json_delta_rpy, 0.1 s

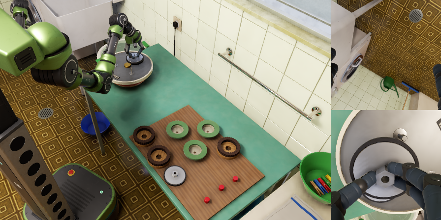R 672 -86 995, -2 2 -100, -77 64 3, 16, tips 0 -19 144, 12 11 146, -12 16 146. L 532 686 953, 33 34 -88, -94 6 -33, 126, tips 0 75 145, 12 -74 147, -12 -74 147. Base. Camera -372 -949 1981, 58 36 -73, 53 -85 0

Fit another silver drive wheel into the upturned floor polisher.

{"right": {"position": {"x": 8.1, "y": 14.7, "z": -0.2}, "rotation": {"roll": 0.3, "pitch": 0.2, "yaw": 1.8}, "grip": 0.01}}
